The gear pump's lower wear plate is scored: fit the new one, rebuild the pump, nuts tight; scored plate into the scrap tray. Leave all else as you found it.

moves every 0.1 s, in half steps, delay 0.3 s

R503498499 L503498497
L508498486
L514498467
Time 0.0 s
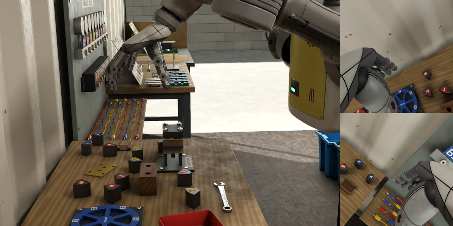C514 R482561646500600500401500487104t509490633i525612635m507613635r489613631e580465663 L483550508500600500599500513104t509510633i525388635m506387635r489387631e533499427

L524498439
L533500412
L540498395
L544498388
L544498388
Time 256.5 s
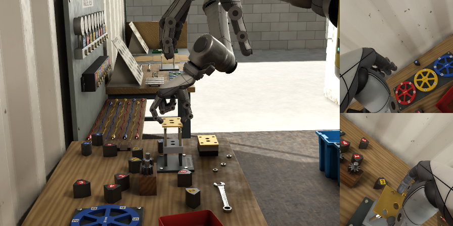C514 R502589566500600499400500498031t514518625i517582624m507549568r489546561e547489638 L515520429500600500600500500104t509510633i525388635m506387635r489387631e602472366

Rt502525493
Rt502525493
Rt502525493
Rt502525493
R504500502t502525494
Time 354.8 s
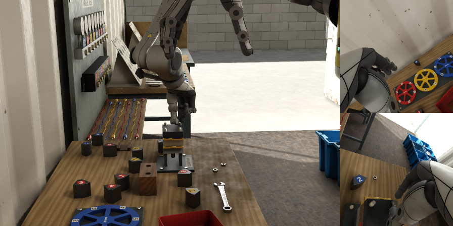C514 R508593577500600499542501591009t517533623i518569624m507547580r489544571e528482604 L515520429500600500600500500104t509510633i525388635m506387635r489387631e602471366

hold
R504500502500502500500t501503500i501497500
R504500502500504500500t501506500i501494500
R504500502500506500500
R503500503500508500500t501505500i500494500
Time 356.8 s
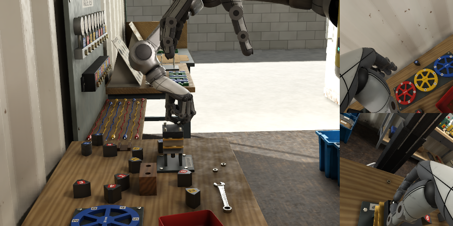C514 R507593577500600501582501443000t518539622i519562623m507547575r489544567e539493629 L515520429500600500600500500104t509510633i525388635m506387635r489387631e602471366

R505504504497618501500
R505504504497618501500
R506504502497620501500
R506504502499618502500
R504504500499618502500
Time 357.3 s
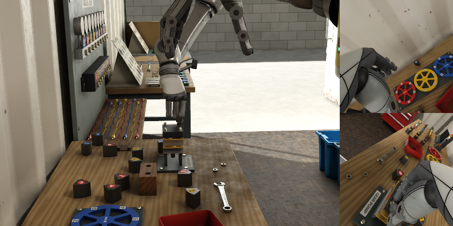C514 R507593578500600501501501400000t518539622i519562623m507547575r489544567e553491645 L515520429500600500600500500104t509510633i525388635m506387635r489387631e602472366

R503502499497618501500e491490490
R503502499499618502500e496540505
R506506502502618501500t501509498i501498499m500500499r500501500e486572503
R508506501503618499500t501509498i500498499
R506506501503618499500t500508498
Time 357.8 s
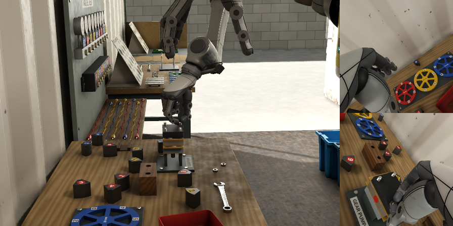C514 R507593578500600499408500461000t517537622i519560623m507547575r489544567e560486649 L515520429500600500600500500104t509510633i525388635m506387635r489387631e602472366

R504504500503618499500t500507498i500496499e421540429
R504504500504614502500
R503502499504600502500e436528427
R504502500503576499500
R503502499503540499500
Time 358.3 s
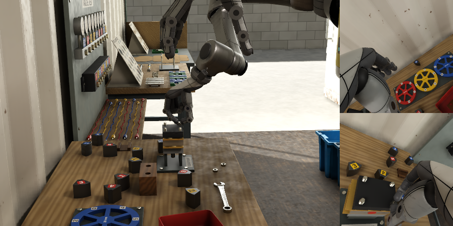C514 R508593578500600499421501561000t518539622i519562623m507547574r489545567e546498638 L515520429500600500600500500104t509510633i525388635m506387635r489387631e601472366

hold
hold
R504502502500500500500
R502498501
hold
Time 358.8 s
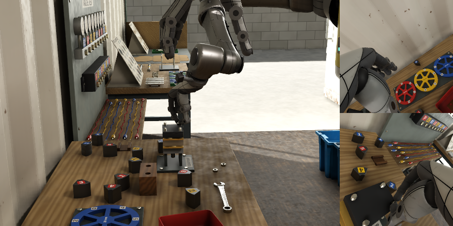C514 R508593578500600500447500585000t518539622i519562624m507547574r489545567e540500631 L515520429500600500600500500104t509510633i525388635m506387635r489387631e602472366

R502500501
Rt500507498i501494498r500500499
Rt500505498i501496498
R502502501500504500500t500501499i500499499r500499500
Rt500499500i500501500r500500501
R502502501500500500500
R502502501500496500500t500498500i500501500
R501498503500490500500i500502500
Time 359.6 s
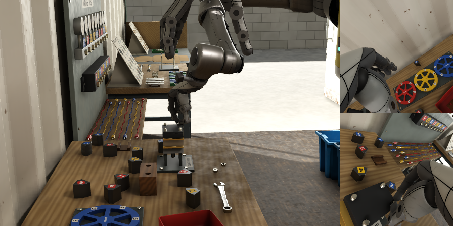C514 R508593578500600500448500585000t518539622i519562623m507547574r489544566e540501631 L515520429500600500600500500104t509510633i525388635m506387635r489387631e602472366

R501494503500480500500t499496500i499504500
R503492503500456500500t499495500i499506500m500500502r500500501
R503492503498430499500i499504500m500500504r500499503e538480543
R503494503497408501500m500499504r500499503e555474559
R501496503497392501500m499500502r500499503
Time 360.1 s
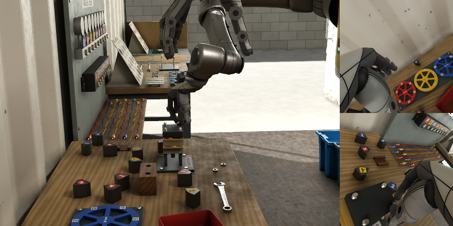C514 R508593578500600501438500579004t517536622i518566624m507547574r489545567e542500634 L515520429500600500600500500104t509510633i525388635m506387635r489387631e602472366

R501498503497384501500m499500502e577470568
R501500503497384501500
R501498503497382501500e561468541
R501498503497382501500
R502496501498384499500
